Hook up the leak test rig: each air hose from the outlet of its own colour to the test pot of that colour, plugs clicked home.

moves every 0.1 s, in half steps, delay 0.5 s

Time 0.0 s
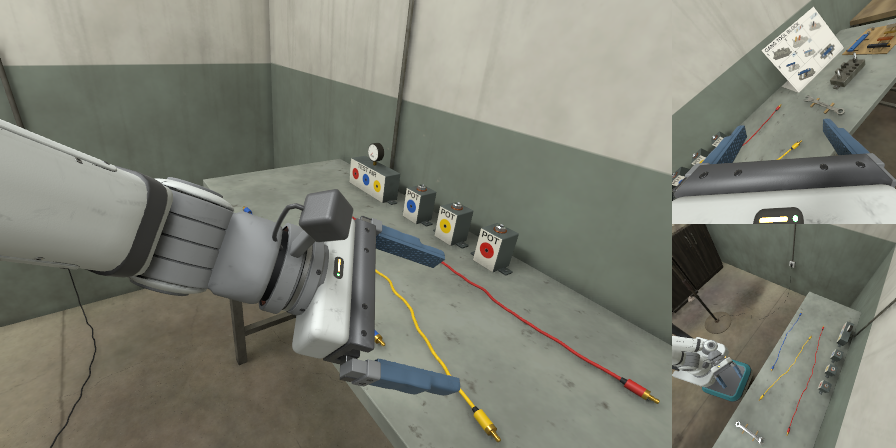C528 R527556316592538510494541409110e441486237

hold
B500500502
B500500509
B500500520
B500500533
R498500501 B500500547
B500500559
R498500501 B501500571
B501500583
R498500501 B500499593
B500499601
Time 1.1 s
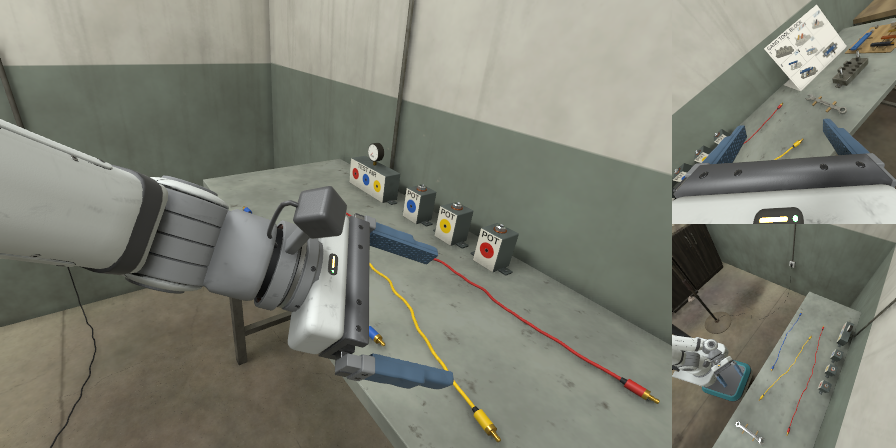C528 R524556319592538514497541409110e442486237

B500499609
R499500503500498500500 B501500617
B501498621
B501498625
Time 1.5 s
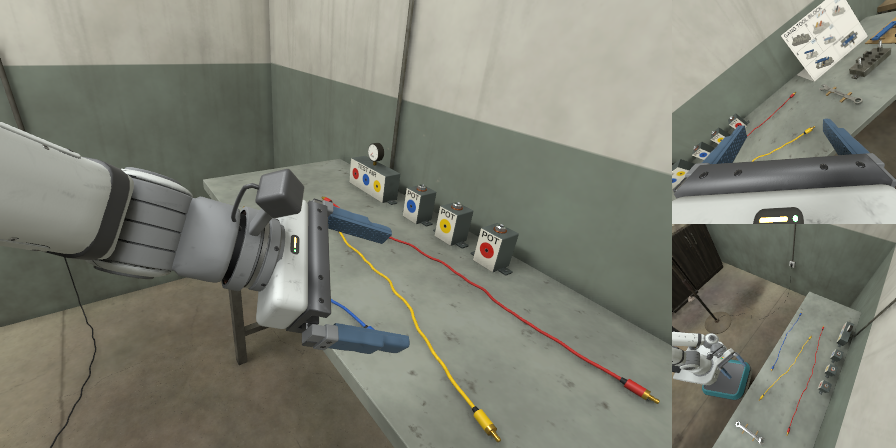C528 R514556330589538526509541409110e443486238

B502499627
B499495626
B499497622
B503500615
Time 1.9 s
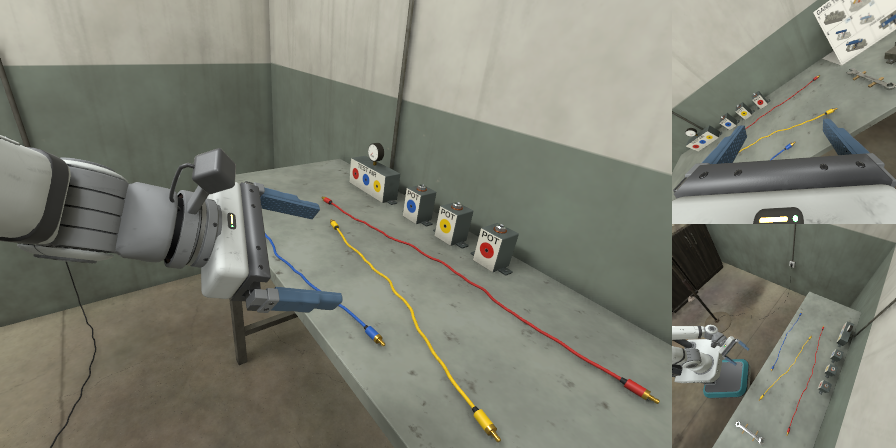C528 R494557344581538544528541413110e445486239

B500495604
R511496491 B500495599
B502497594
B500494585
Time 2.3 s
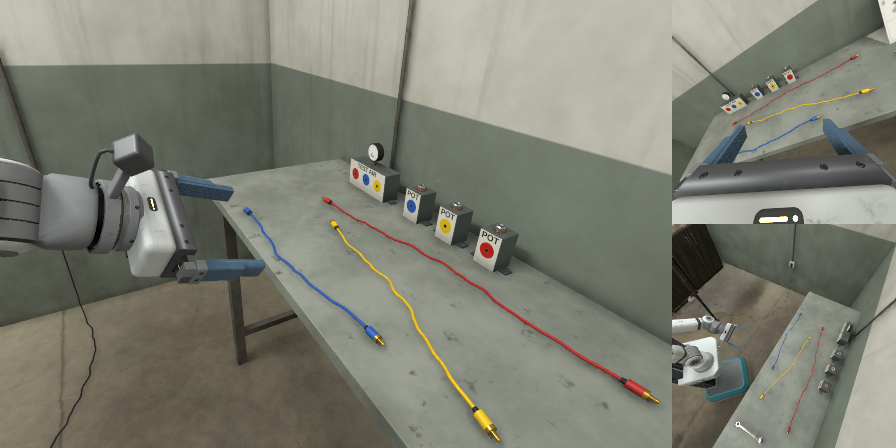C528 R468556354567538564550542424110e446486241

R511498493 B500494574
B503496564
R493504506 B503494554
R507498499500502500500 B504493543
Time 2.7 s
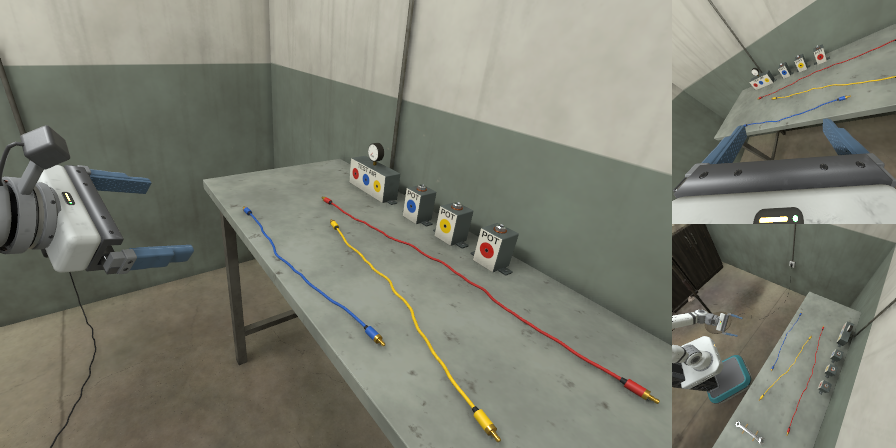C528 R441556359551538577566541437110e447486242

R504498500 B504494533
hold
B506493515
R503500499 B511493509
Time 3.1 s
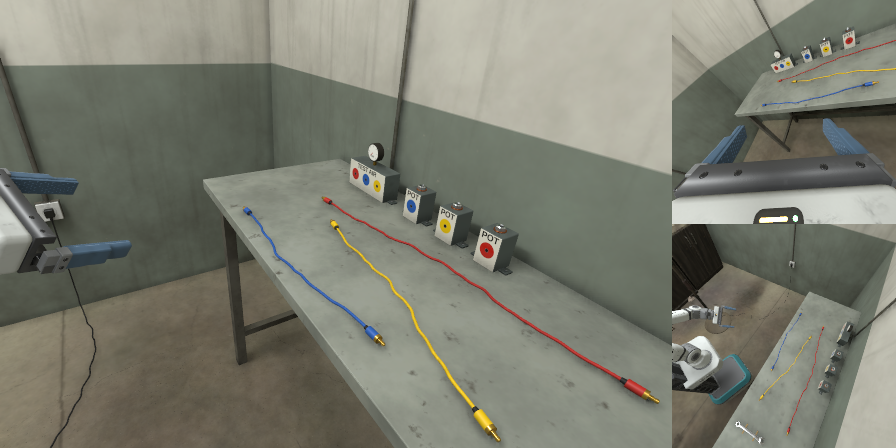C528 R425557357539538584574541447110e448486243

B516493508
B521493508
B527494508
B532494511
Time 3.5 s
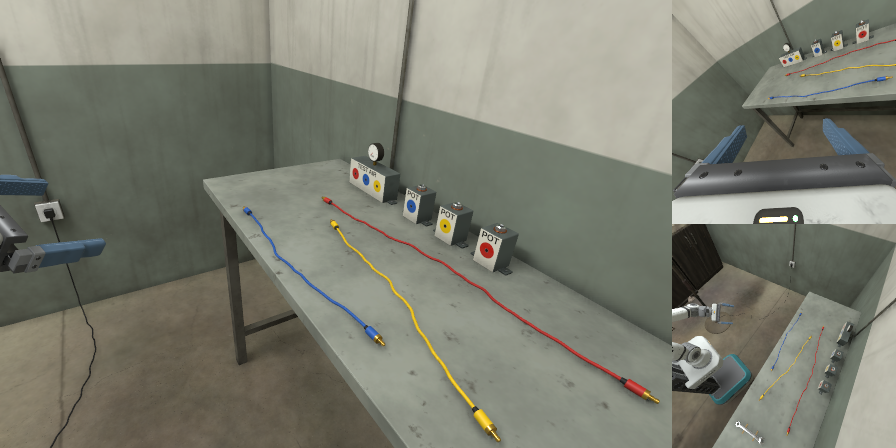C528 R420556356535538586577541450110e447486244

B537495514
B541496515
B546496516
B550497516
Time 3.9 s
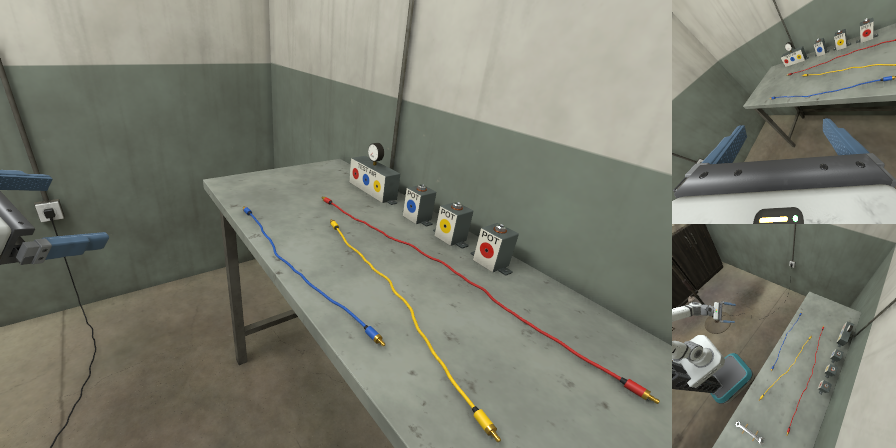C528 R419556363536538585576541450110e446486251

B553498516
B556498516
B559499516
B561500516
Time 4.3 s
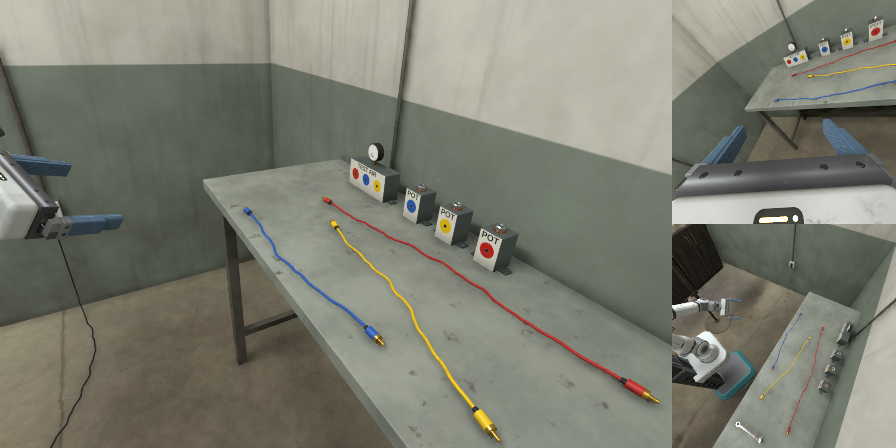C528 R416556377536538585576541450110e442486266

B563500516
B564501516
B564502516
B564502515
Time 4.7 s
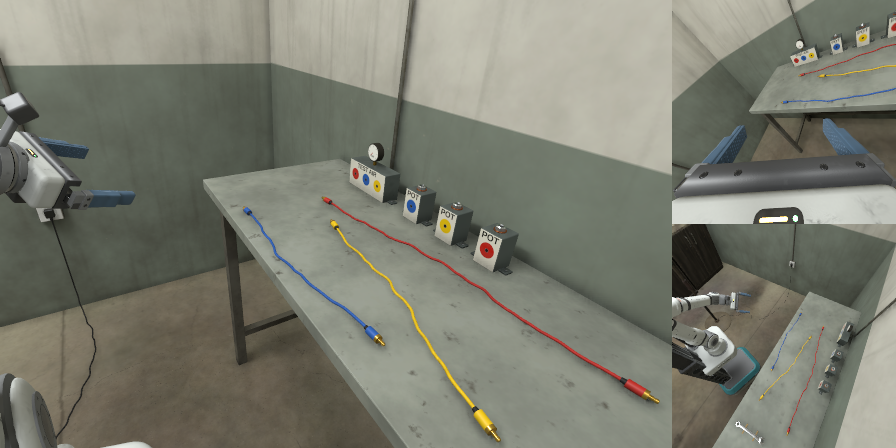C528 R411556398536538585576541450110e437486287

B565503513
B564503512
B563503510
B561503507
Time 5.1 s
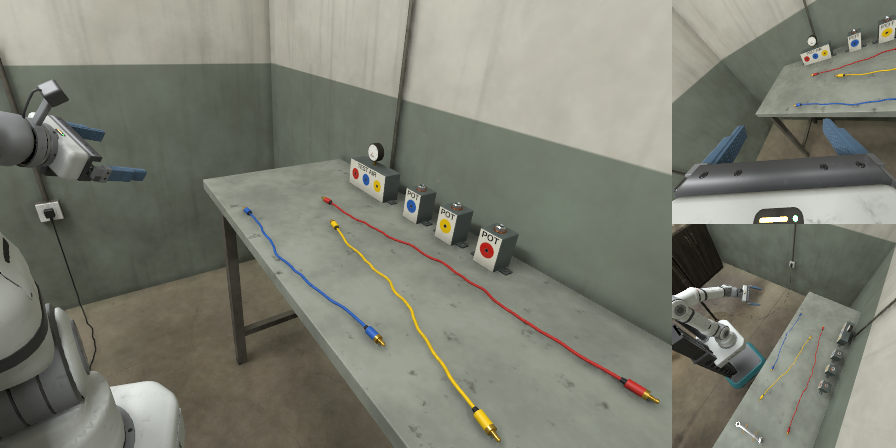C528 R405556422536538585576541450110e430486312

B559504506
R500500500 B556503503
B553503501
B550503499
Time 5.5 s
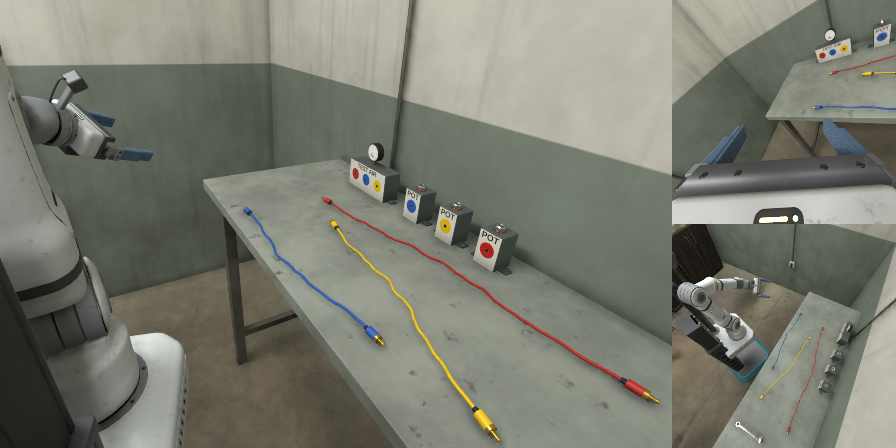C528 R397557447535538586577541451110e424486337

B546503498
B542503495
B537503494
B532503493
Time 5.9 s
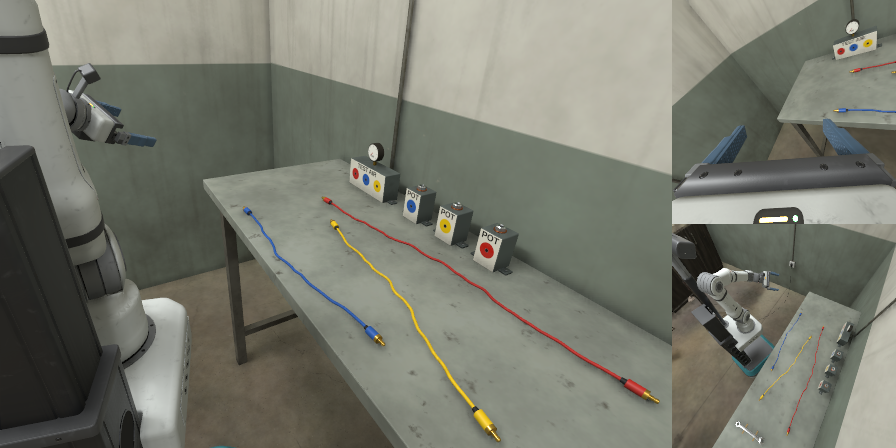C528 R389556469534538586578541452110e418486359

B527503493
B523503493
B517503493
B512503493
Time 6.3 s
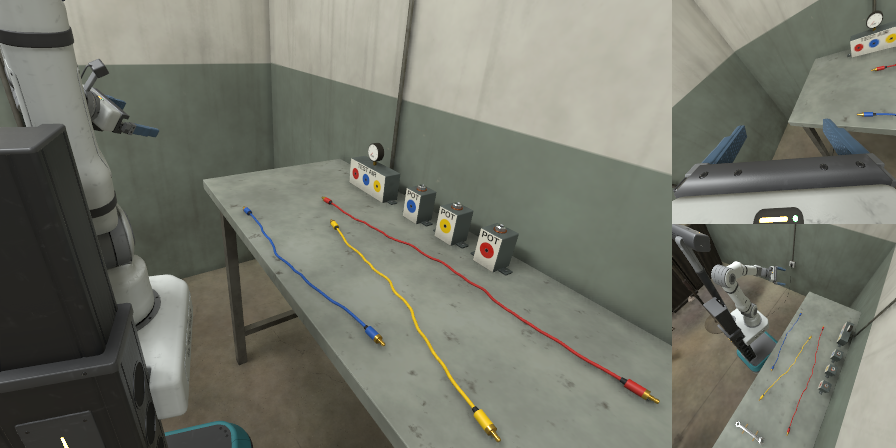C528 R383556488533538587578541453110e413486376

hold
B502502491
B499502486
B499502480
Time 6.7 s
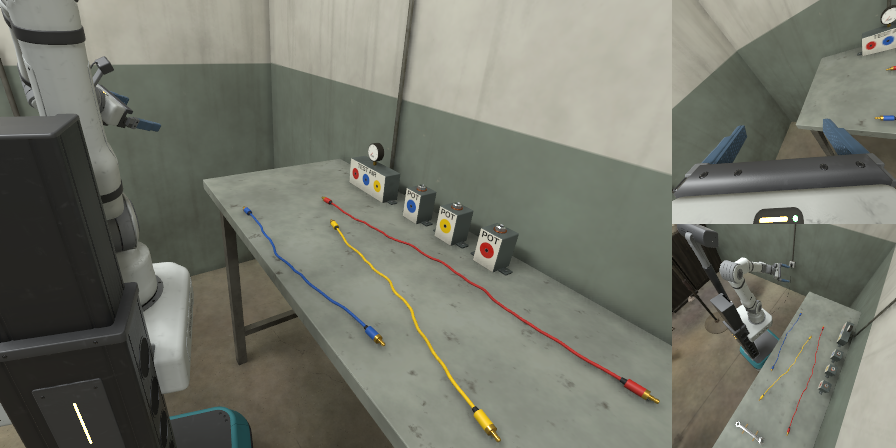C528 R380556496533538587578541453110e411486385

B499502472
R502500501 B499502464
B499502454
B499502446
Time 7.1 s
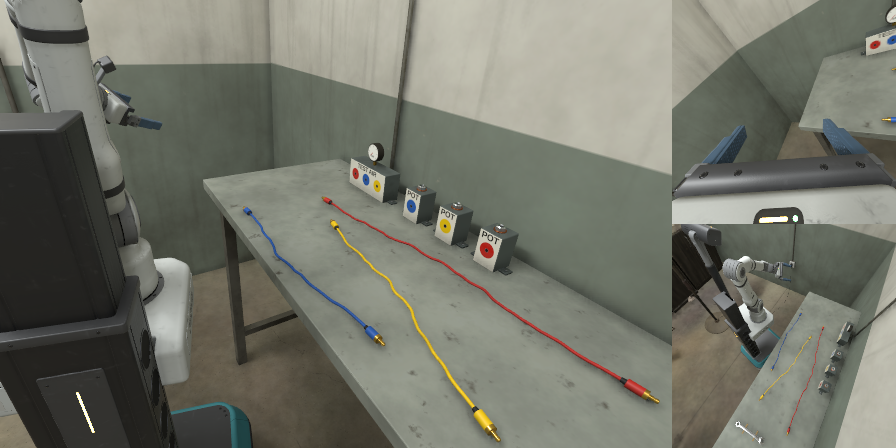C528 R380556499533538586578541452110e410486386

B499502437
B499503428
B500503419
R502500501 B500503411
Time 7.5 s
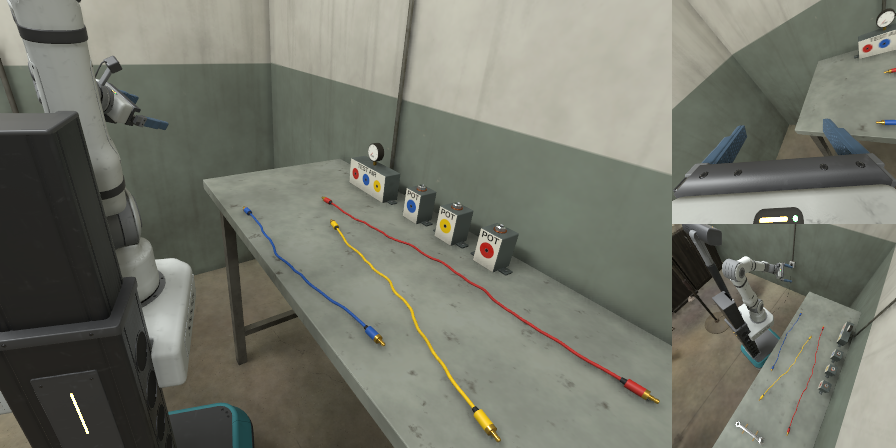C528 R386556500538538584575541448110e410486385

B500504404
R500500498500502500500 B499504396
R500500498 B500504390
B499504385
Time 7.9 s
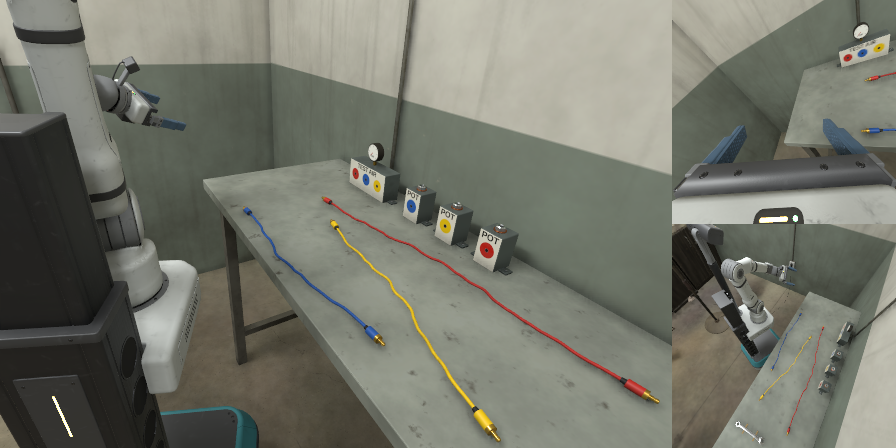C528 R400556500548538579568541439110e410486384

B498506381
B499503379
B500503376
B495508380
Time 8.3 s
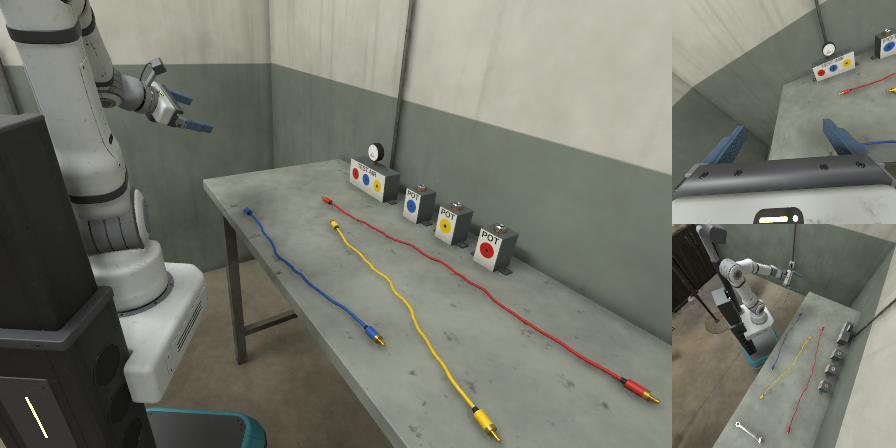C528 R422556498562538568555541427110e409486383

B498503389
B500500390
B499505390
B501503390
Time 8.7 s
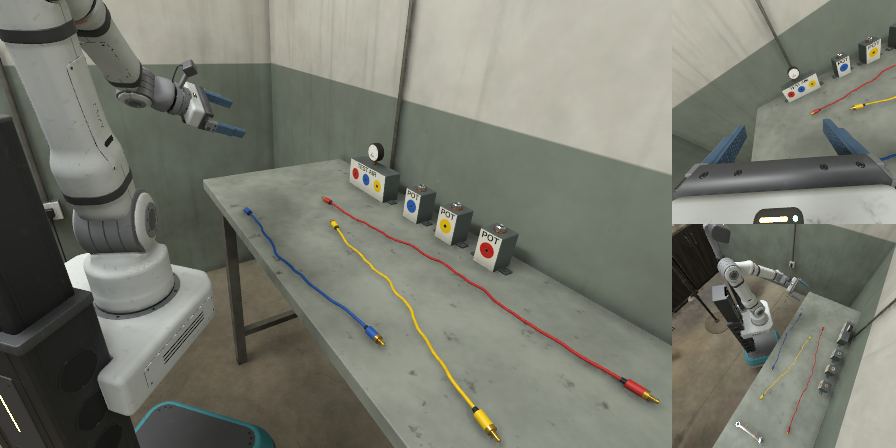C528 R451557490578538550535541416110e407486381

B504500389
B501506394
B501505398
B504501403
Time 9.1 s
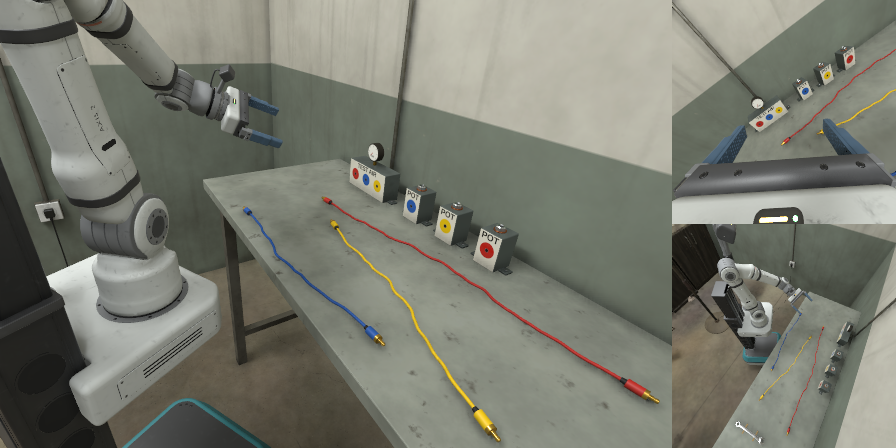C528 R474557473588538528511541409110e403486379

B501505407
B501505412
B503502417
B501505421
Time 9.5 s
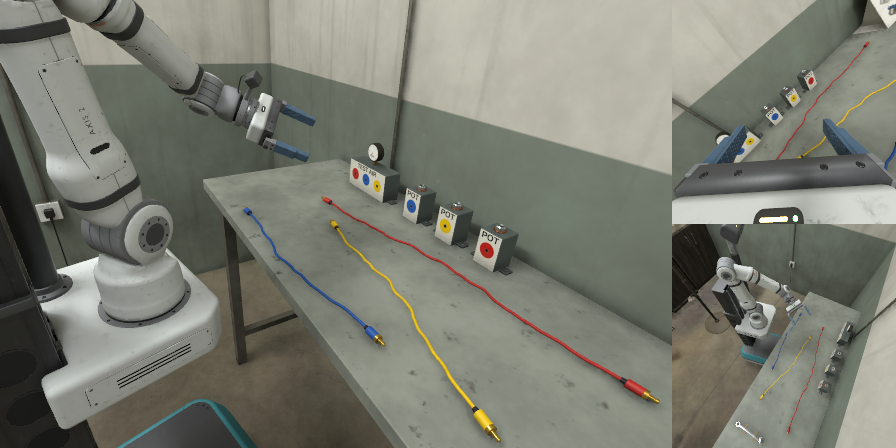C528 R491556449593537503486541410110e402486377

R488496505 B501505427
B502503434
B501505440
B500505449
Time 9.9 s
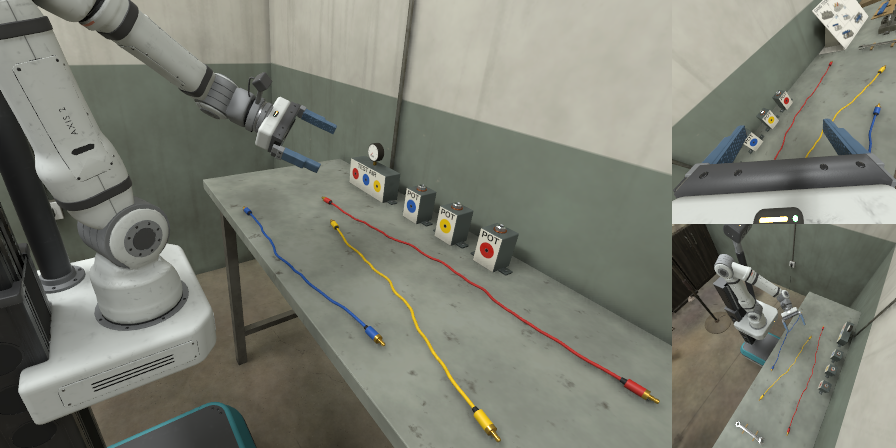C528 R503556432592538486470541414110e399486377

R496498502 B501504458
B500505465
R495498504 B500505474
R498500504500498500500
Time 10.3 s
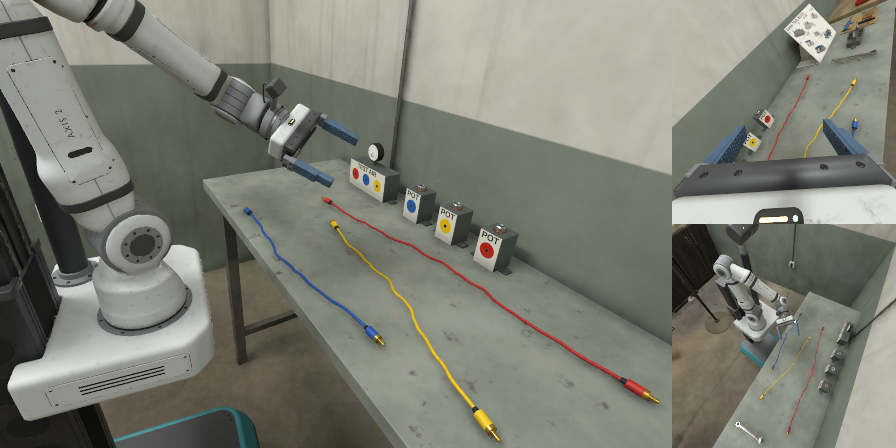C528 R509557415588538473457541419110e398486378

hold
hold
R497498501
hold
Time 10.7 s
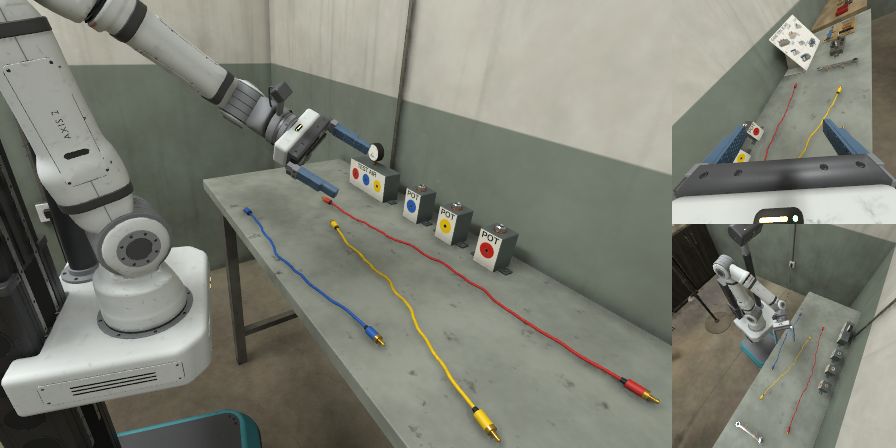C528 R509556407586538466451541423110e397486378

hold
hold
hold
hold
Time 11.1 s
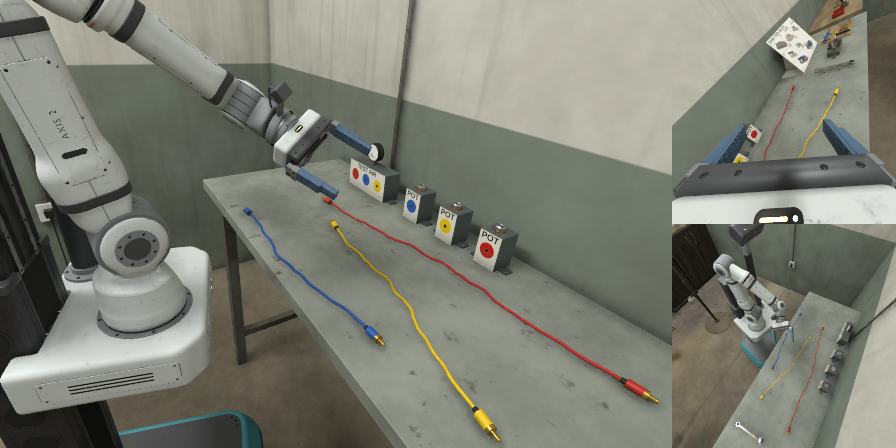C528 R510556406586538465451541423110e397486378

hold
R510502516498492504460 B500500500
R521504538495482506460
R537508564490470511460
R545512583487460513460
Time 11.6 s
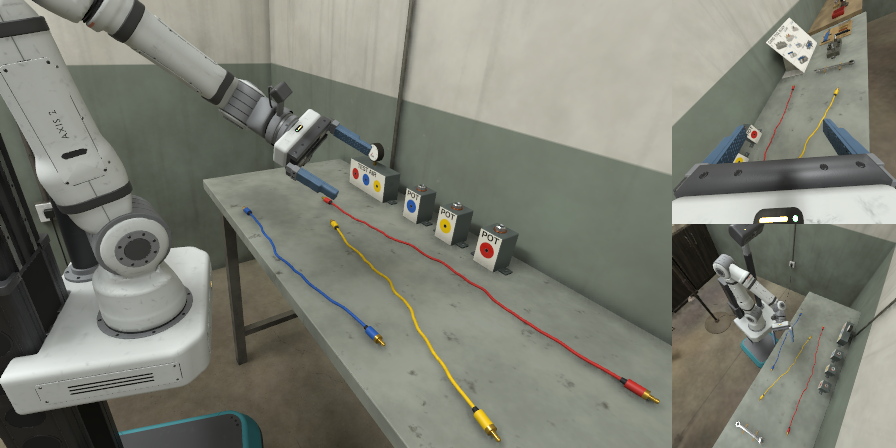C528 R510556406586538465451541423110e397486378

R548516600483452516460
R550520610480448517460
R546520613481444515461
R538522611482442513500
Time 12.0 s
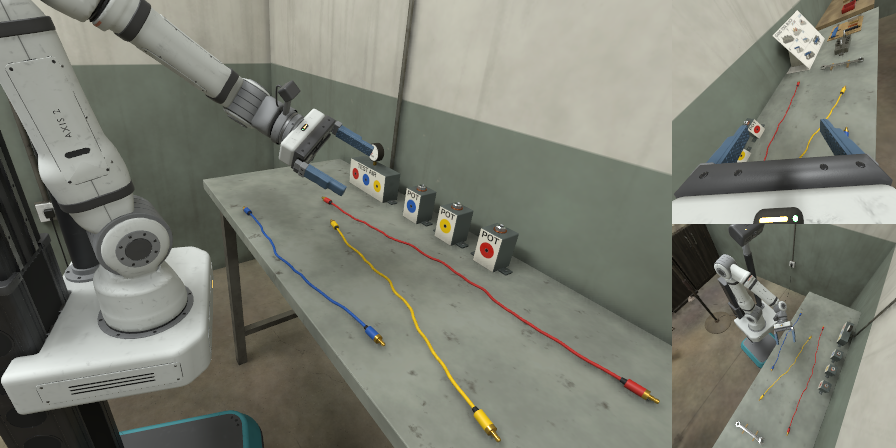C528 R514557413588540473458536417093e400485380

R530522609481442511500
R526524607481442511500
R521526605482442509500
R514526601483442507500
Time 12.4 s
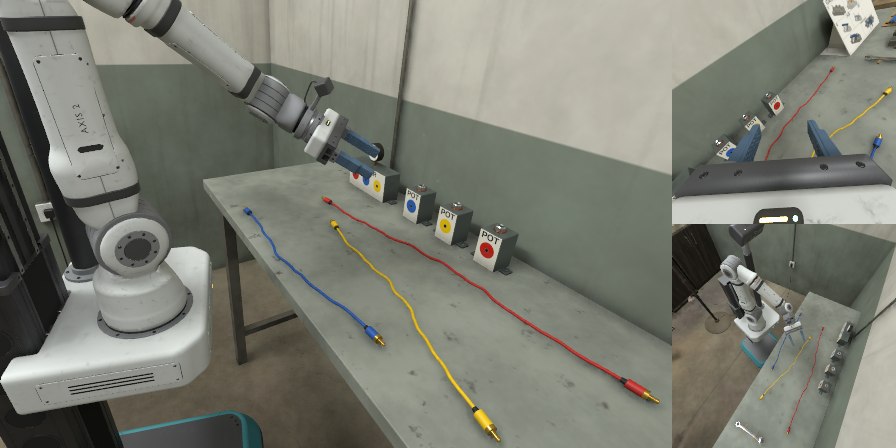C528 R524561434588548498486521403057e409483387

R507528598484440505500
R503528596484440505500
R498532589484440505500
R493530584486440502500
